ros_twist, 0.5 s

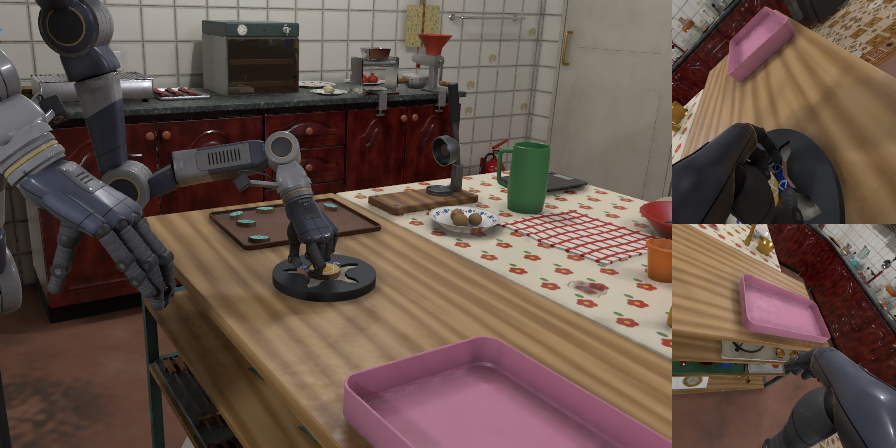R 352 -345 211, 0 0 -100, 100 0 0, 96, tips 15 -12 123, 21 106 124, 4 106 125, -13 107 122, -28 104 102. L 496 171 20, 0 1 -100, -62 78 1, 18, tips 17 -23 107, 17 -69 108, 6 -44 64, -10 -41 57, -22 -41 52. Base. Camera 635 -970 497, -7 95 -31, 100 8 2

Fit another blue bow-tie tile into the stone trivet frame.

right_twist: {linear: {x: 0.000, y: 0.000, z: 0.000}, angular: {x: 0.00, y: 0.00, z: 0.00}}
right_gripper: {position: 0.096}
right_thumb: {thumb_x: 0.000, thumb_y: 0.000, thumb_z: 0.000}
right_index: {index_x: 0.000, index_y: 0.000, index_z: 0.000}
right_middle: {middle_x: 0.000, middle_y: 0.000, middle_z: 0.000}
right_ring: {ring_x: 0.000, ring_y: 0.000, ring_z: 0.000}
right_little: {little_x: 0.000, little_y: 0.000, little_z: 0.000}
left_twist: {linear: {x: 0.009, y: 0.010, z: -0.002}, angular: {x: 0.00, y: 0.00, z: 0.00}}
left_gripper: {position: 0.004}
left_thumb: {thumb_x: 0.000, thumb_y: 0.000, thumb_z: 0.000}
left_index: {index_x: 0.000, index_y: 0.000, index_z: 0.000}
left_middle: {middle_x: 0.000, middle_y: 0.000, middle_z: 0.000}
left_ring: {ring_x: 0.000, ring_y: 0.000, ring_z: 0.000}
left_little: {little_x: 0.000, little_y: 0.000, little_z: 0.000}
cmd_vel: {linear: {x: 0.000, y: 0.000}, angular: {z: 0.000}}
